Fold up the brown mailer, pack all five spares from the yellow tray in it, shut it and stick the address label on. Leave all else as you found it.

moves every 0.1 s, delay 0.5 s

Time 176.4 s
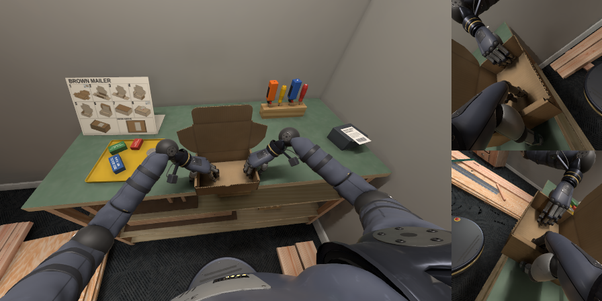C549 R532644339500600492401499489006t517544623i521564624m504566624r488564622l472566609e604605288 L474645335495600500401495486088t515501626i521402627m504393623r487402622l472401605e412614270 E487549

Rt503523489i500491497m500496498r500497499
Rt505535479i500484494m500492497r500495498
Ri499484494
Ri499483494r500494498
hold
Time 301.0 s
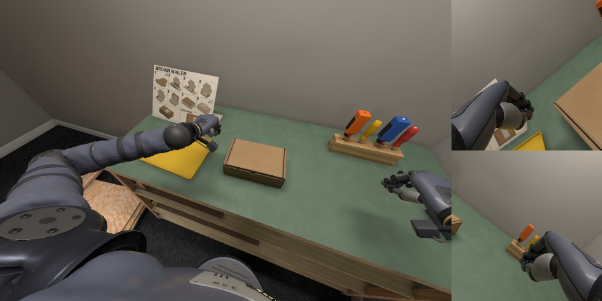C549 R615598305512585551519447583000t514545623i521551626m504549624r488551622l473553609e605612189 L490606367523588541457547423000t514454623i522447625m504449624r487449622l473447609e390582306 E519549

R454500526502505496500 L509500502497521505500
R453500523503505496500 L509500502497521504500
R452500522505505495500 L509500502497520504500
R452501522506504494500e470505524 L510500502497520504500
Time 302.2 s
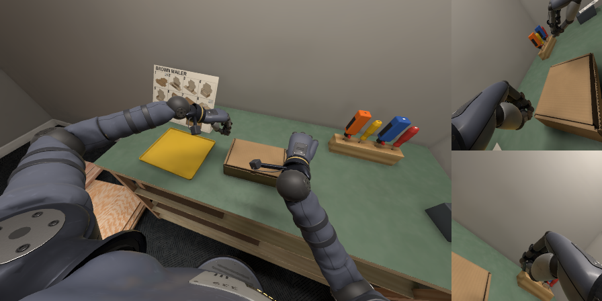C549 R558598342540569560525429566000t514545623i521551626m504549624r488551622l473553609e577628244 L500607368526595514410529468000t514454623i522447625m504449624r487449622l473447609e395571315 E519549

R491500502 L503500500500504501500
hold
hold
hold
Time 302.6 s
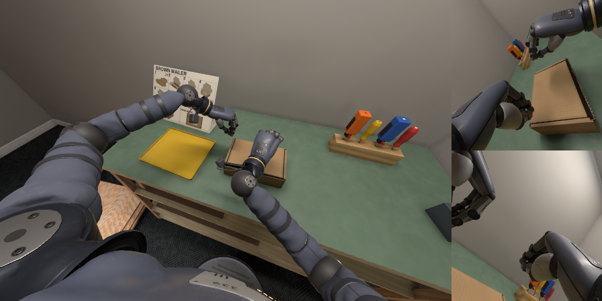C549 R536599350553552567517416552000t514545623i521551626m504549624r488551622l473553609e564626254 L504608368522597502403522497000t514454623i522447625m504449624r487449622l473447609e406572322 E519549

hold
R500501501 L500501501
L499501501
R500500500
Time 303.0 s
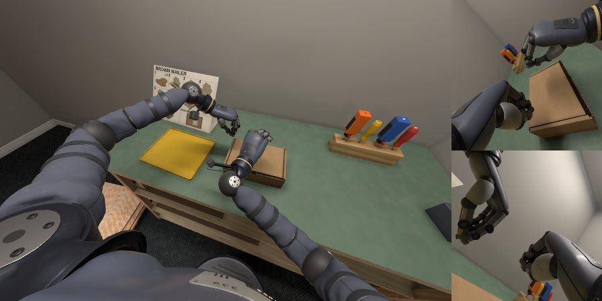C549 R531599351556547568515413548000t514545623i521551626m504549624r488551622l473553609e560624258 L505608368521598500402521504000t514454623i522447625m504449624r487449622l473447609e410573324 E519549

hold
hold
R523500493491496504500t503513494i499490495m501498498r500501500l499501500
R545500486482491509500t502501498i500501499m500506500r499507500l499506500e536505482
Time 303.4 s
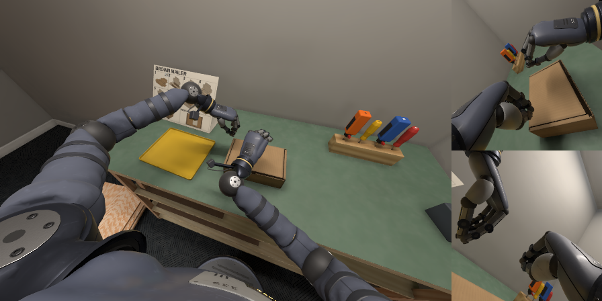C549 R531599351556547568515414548000t514545623i521551626m504549624r488551622l473553609e560624258 L505608369521598500402521504000t514454623i522447625m504449624r487449622l473447609e410573324 E519549

R554499481480490511500t501487502i501513501m500511501r500515500l499512500e544502481
R552499480481490511500t501482502i501514500m500516501r500511500l500514500e548494485
R550500480482490510500i500512500r500509500e551489485
R549500480484491508500l501505500e549487481
R548501479486491507500t500497500r500503500e546486476
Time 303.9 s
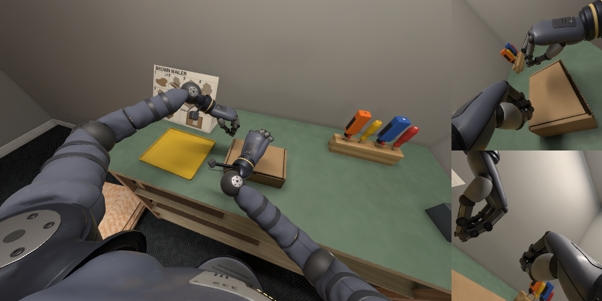C549 R535600350553552567516417553000t514545623i520552626m504549624r488551622l473554609e563625256 L505608369521598500402521504000t514454623i522447625m504449624r487449622l473447609e410573324 E519549

R549501478488492507500m500501500
R549501477491492506500
R548502477495492505500
R547502476498493505500
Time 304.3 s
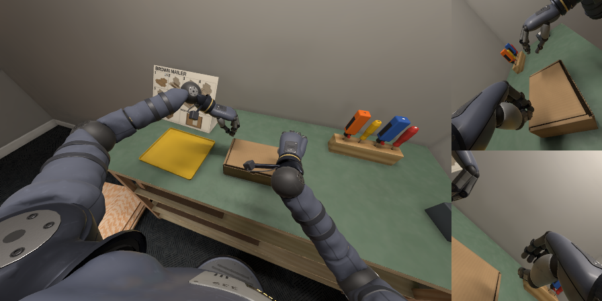C549 R557600342533577554517438577021t515529624i521565626m504565625r487565622l472568610e584623249 L505608369521598500402521504000t514454623i522447625m504449624r487449622l473447609e409573324 E519549

R547502475500494504500
R546502473501494503500
R546502472502494503500
R545502471503494504500
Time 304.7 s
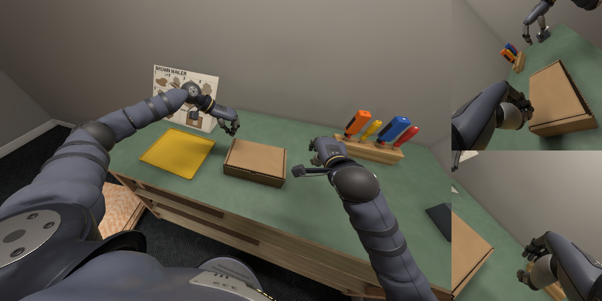C549 R578601332519588543512454588026t515527624i521567626m504567625r487568622l473569610e603617235 L505608369521598500402521504000t514454623i522447625m504449624r487449622l473447609e409573324 E519549

R544502470503494504500e509459443
R543501470503494503500e501466452
R543501470503495502500e494478461
R544500469504497501500e487495469
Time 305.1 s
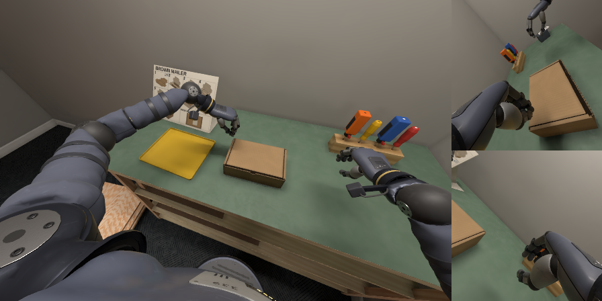C549 R598602321510589544505456589026t515527624i521568626m504567625r487568622l473569610e618605210 L505608369521598500402521504000t514454623i522447625m504449624r487449622l473447609e410573324 E519549

R544500469504498501500e482511478
R544501469503498501500e481519487
R543501470503499500500e484519494
R543501471504501499500e486517497
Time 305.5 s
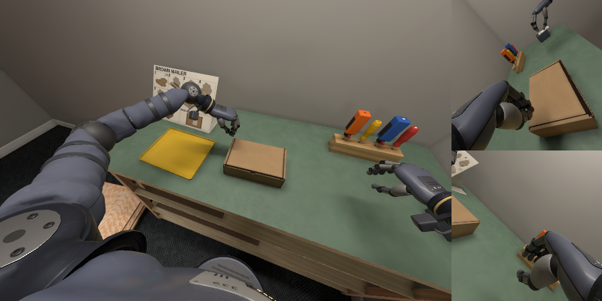C549 R617603308501588548499452588026t515527624i521568626m504567625r487568622l473569610e622588186 L505608369521598500402521504000t514454623i522447625m504449624r487449622l473447609e409573324 E519549

R543501471504503499500e489514498
R543501470504505499500e490512499
R543501470505507499500e491511500
R542501470505510499500e492510500
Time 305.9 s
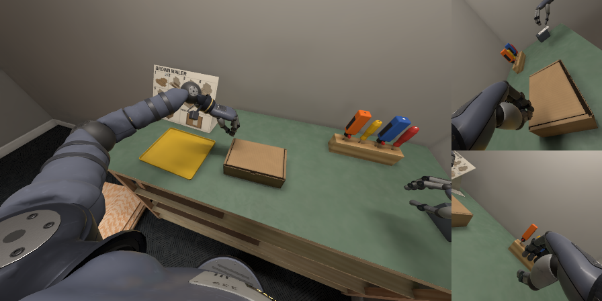C549 R636603295498585553497447584026t515527624i521568626m504567625r487568622l473569610e615591176 L505608369521598500402521504000t514454623i522447625m504449624r487449622l473447609e410573324 E519549

R542501470505511499500e492510500
R542500471506513498500e494509502
R542500471507514498500e494509502
R542500470507516499500
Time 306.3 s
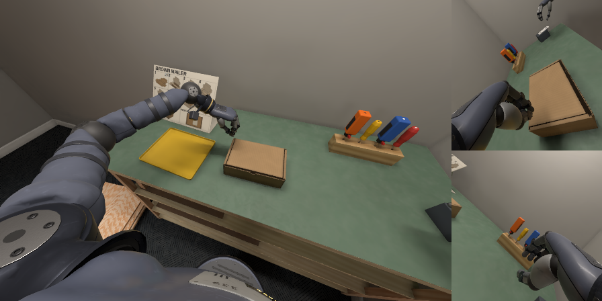C549 R655603282501581559499441581026t515527624i521568626m504567625r487568622l473569610e610597175 L505608369521598500402521504000t514454623i522447625m504449624r487449622l473447609e410573324 E519549

R542500470507517499500
R541500471507518498500
R538500473507518498500
R523500483504512499500
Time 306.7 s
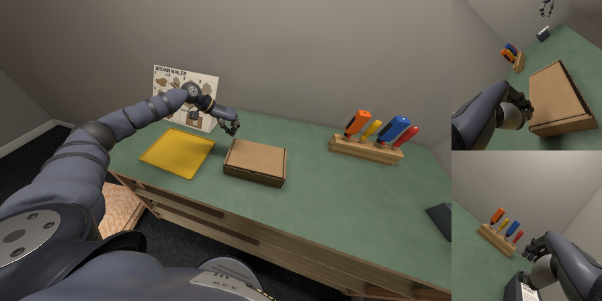C549 R674603269512575565511434574026t515527624i521568626m504567625r487568622l473569610e607602175 L505608369521598500402521504000t514454623i522447625m504449624r487449622l473447609e410573324 E519549

R508499495501505499500
R500500500
hold
hold
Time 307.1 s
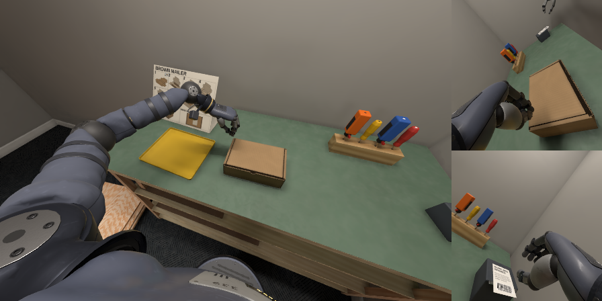C549 R693602256530567568527426562026t515527624i521568626m504567625r487568622l473569610e605606178 L505608369521598500402521504000t514454623i522447625m504449624r487449622l473447609e410573324 E519549

R500500500
R501511501503500499500e496507507
R501531503507500496500e489522523
R501546506512500493500e485533541
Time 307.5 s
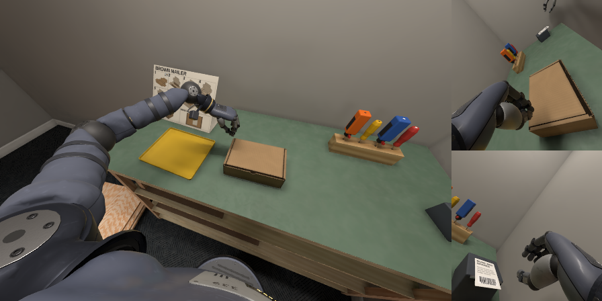C549 R700602252538564566532423556026t515527624i521568626m504567625r487568622l473569610e604607179 L505608369521598500402521504000t514454623i522447625m504449624r487449622l473447609e410573324 E519549

R501551510515500491500
R501547515516500491500
R502540520516500491500
R502527523512500493500
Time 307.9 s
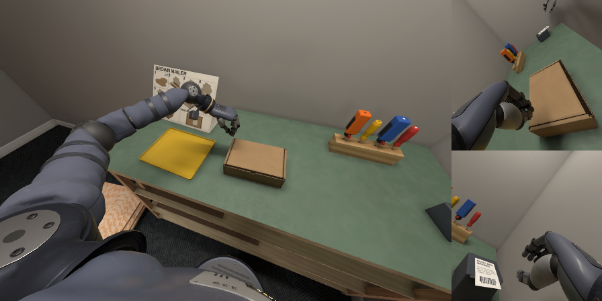C549 R700604252539563567532422555026t515527624i521568626m504567625r487568622l473570610e603609180 L505608369521598500402521504000t514454623i522447625m504449624r487449622l473447609e410573324 E519549

R502512523505500496500
R502503520
R502500516
R501500510
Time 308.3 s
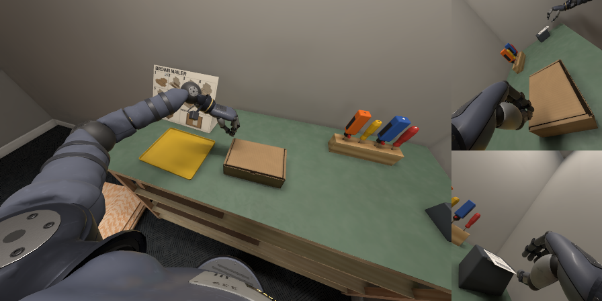C549 R700624256545543578522410537026t515527624i521568626m504567625r487568622l473570610e599621201 L505608369521598500402521504000t514454623i522447625m504449624r487449622l473447609e409573324 E519549

R501500504
hold
R500500500
hold
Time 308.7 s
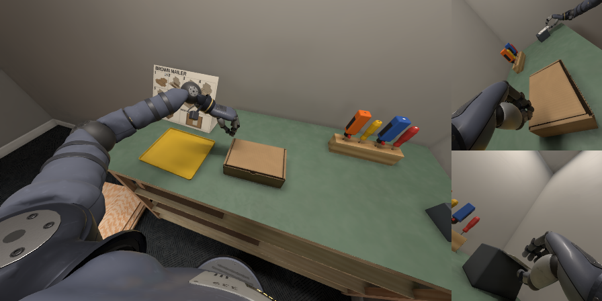C549 R701631266547530583515405526026t515527624i521568626m504567625r487568622l473570610e603620214 L505608369521598500402521504000t514454623i522447625m504449624r487449622l473447609e409573324 E519549

hold
hold
R499500499
hold
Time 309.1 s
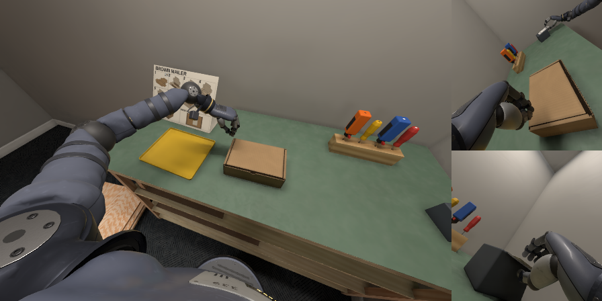C549 R702631269547531582515405527026t515527624i521568626m504567625r487568622l473570610e604619215 L505608369521598500402521504000t514454623i522447625m504449624r487449622l473447609e409573324 E519549

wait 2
Rt500504500i500494500m500495500r500494500l500495500
hold
Rt500504500i500494500m500495500r500494500l500495500
Rt500504500i500494500m500495500r500494500l500494500
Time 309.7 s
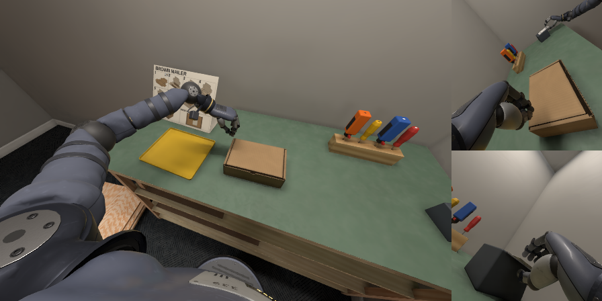C549 R702631269547531582515405527026t515527624i521568626m504567625r487568622l473570610e603620215 L505608369521598500402521504000t514454623i522447625m504449624r487449622l473447609e410573324 E519549

Ri500494500m500495500r500494500l500494500
Rt500504500i500494500m500495500r500494500l500494500
Rt500504500i500494500m500495500r500494500l500494500
Rt500504500i500494499m500495500r500495500l500494500
Rt500504500i500499499m500495500
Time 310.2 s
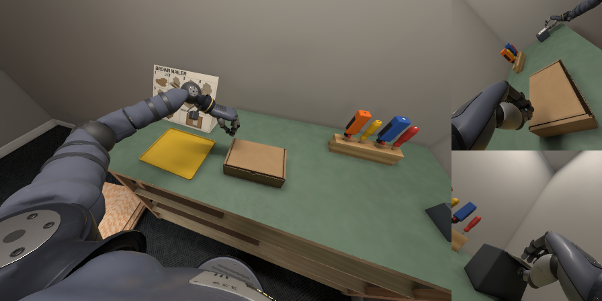C549 R702631269547531582515405527016t515531624i521561626m504562625r487561622l473564610e603619215 L505608369521598500402521504000t514454623i522447625m504449624r487449622l473447609e410573324 E519549

Rt500504500m500496500
Rt500504500m500500499
Rt499505500m500500499
Rt500504498i500497499m500497498r500498499l500497500
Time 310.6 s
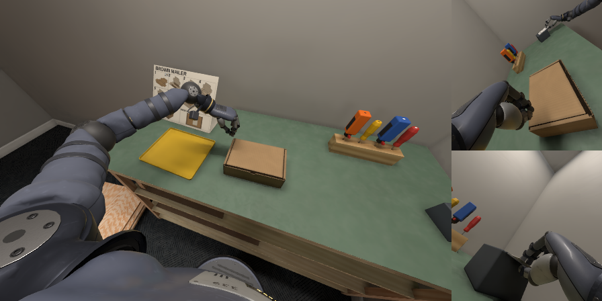C549 R702630269547531582515405527005t515536624i521555626m504556625r487554622l473556610e603619215 L505608369521598500402521504000t514454623i522447625m504449624r487449622l473447609e410573324 E519549

Rt501511495i500493497m500494498r501496498
Rt502518492i499489496m501492497r501495498
Rt502520491
Rt502520492
R500500499m500493497
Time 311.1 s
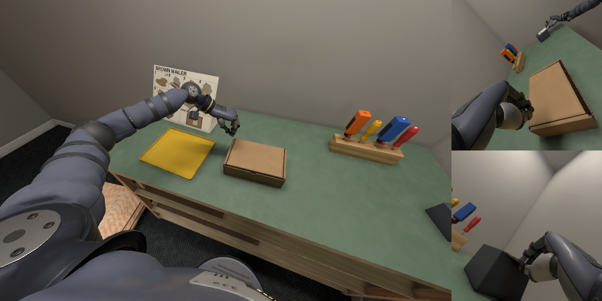C549 R702630269547531582515405527000t515540625i521555625m504555626r487553623l473553610e603619215 L505608369521598500402521504000t514454623i522447625m504449624r487449622l473447609e410573324 E519549

R500498498t502519492
R500496496
R499496493
R498493490
R499489489499500501500i500490495
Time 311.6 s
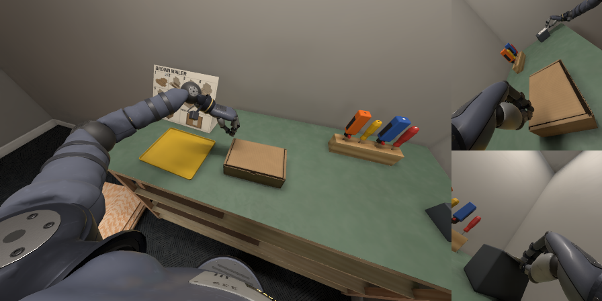C549 R702630269547531582515405527000t515541624i520553625m505553625r487552622l473550610e603619215 L505608369521598500402521504000t514454623i522447625m504449624r487449622l473447609e410573324 E519549

R500485491498500502500
R500481495497500502500e495502484
R499484498497500502500t501515494i499488496
R499491499
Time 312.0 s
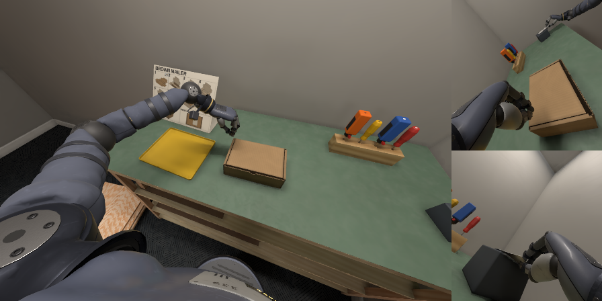C549 R702629267547531582515405527000t516542623i520553625m504552625r488550622l473550610e603620214 L505608369521598500402521504000t514454623i522447625m504449624r487449622l473447609e410573324 E519549

hold
hold
hold
hold
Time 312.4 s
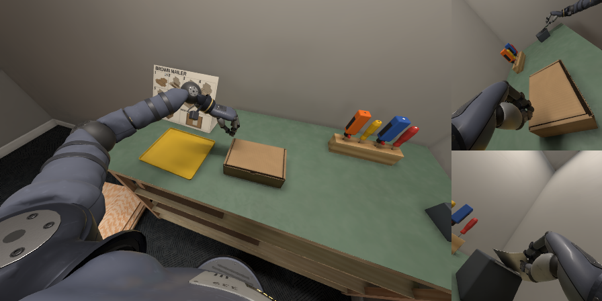C549 R701623264547535581517406530000t516543623i521554625m504552625r488548621l473550610e600621209 L505608369521598500402521504000t514454623i522447625m504449624r487449622l473447609e409573324 E519549

R490480502498500501500
R481461505496497503500
R475461512495489507500
R473472518496481511500
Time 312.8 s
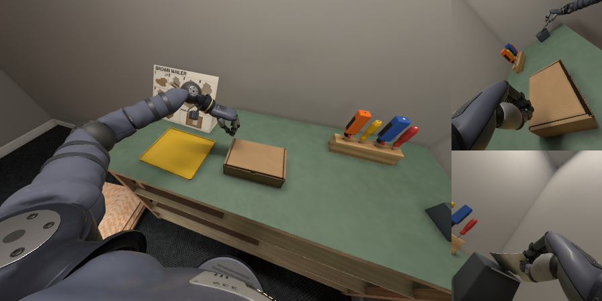C549 R701621264546536581518407531000t516542623i522553625m504552625r488548621l473550610e600621207 L505608369521598500402521504000t514454623i522447625m504449624r487449622l473447609e410573324 E519549

R473481521496478513500e520478479
R471486521494478512500e519478482
R462488517488483507500e511480474
R453490512481489503500
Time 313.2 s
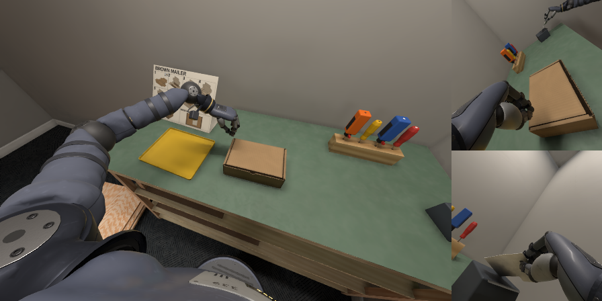C549 R697613265544540580520408534000t516542623i522553625m504552625r488548621l473550610e597622202 L505608369521598500402521504000t514454623i522447625m504449624r487449622l473447609e409573324 E519549

R448491507476494500500
R447493504475496498500
R447495505479497497500
R448495508483498497500
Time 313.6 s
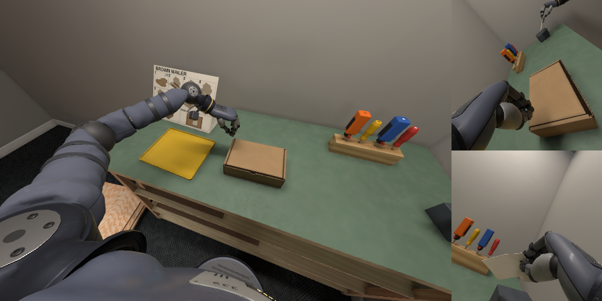C549 R684604274511551585523415548000t516542623i522553625m504552625r488548621l473550610e604614192 L505608369521598500402521504000t514454623i522447625m504449624r487449622l473447609e409573324 E519549

R449496514490499497500e502478483
R450496520497500498500
R453497526500502499500 L500500500
R457497532500503498500
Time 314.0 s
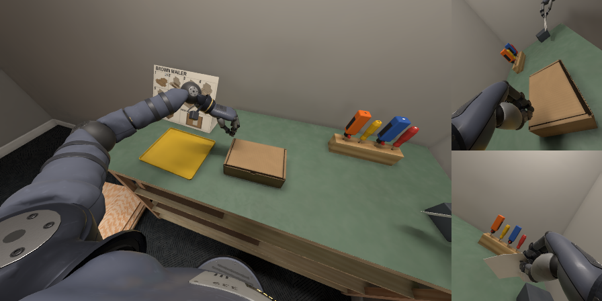C549 R662601277502576564517436575000t516542623i522553625m504552625r488548621l473550610e606602174 L505608369521598500402521504000t514454623i522447625m504449624r487449622l473447609e410573325 E519549

R460497536500503498500
R462497538501504499500
R463496539502505499500e515520543
R464496539502505499500i498488494m501493496r500499499e512524551
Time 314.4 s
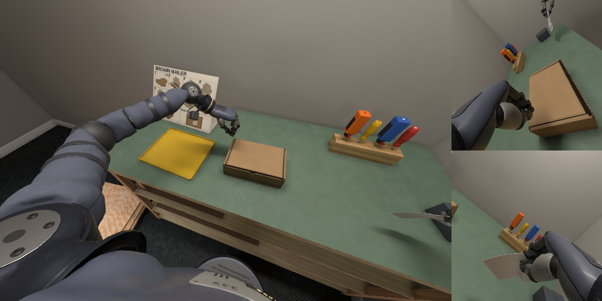C549 R640600282505586551513449585000t516542623i522553625m504552625r488548621l473550610e606592166 L505608369521598500402521504000t514454623i522447625m504449624r487449622l473447609e410573324 E519549

R464497539501506499500e507527557
R463498538501506498500e498530563
R461498537502505498500e487534565
R458498536502505498500e477533565
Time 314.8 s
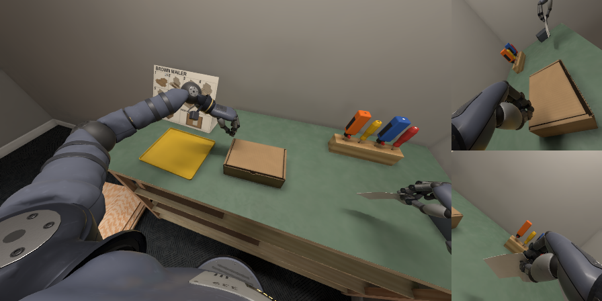C549 R622599297510586551516448584000t516542623i522553625m504552625r488548621l473550610e613594175 L505608369521598500402521504000t514454623i522447625m504449624r487449622l473447609e410573324 E519549

R455499532502505497500e470529562
R452499528502504496500
R451500524503504496500
R451500523505505495500
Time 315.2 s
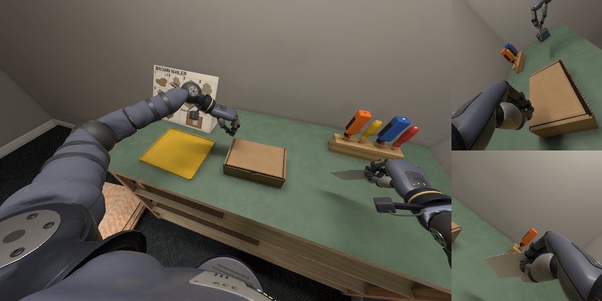C549 R606598314516584551523446581000t516542623i520553625m505551625r488548620l473550610e616606200 L505608369521598500402521504000t514454623i522447625m504449624r487449622l473447609e410573324 E519549

R451502522506505494500
R450502521507504493500e459511528
R450502520509504492500t500515494m500494497e464506524
R450502520510505491500e474499526
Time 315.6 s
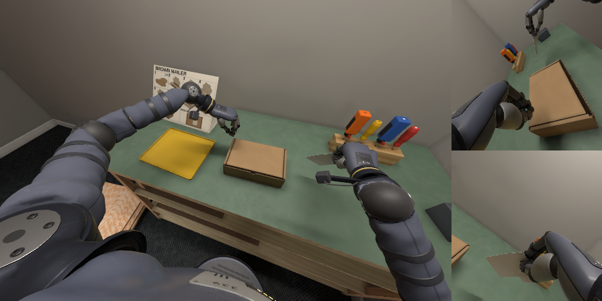C549 R587597328523582552526443578000t516542623i520553625m505551625r488548620l473550610e603618227 L505608369521598500402521504000t514454623i522447625m504449624r487449622l473447609e410573324 E519549

R450504519511505490500e474497526
R450504519512504490500e468498522
R448504518512504490500e463498520
R451504515511504491500e464496519
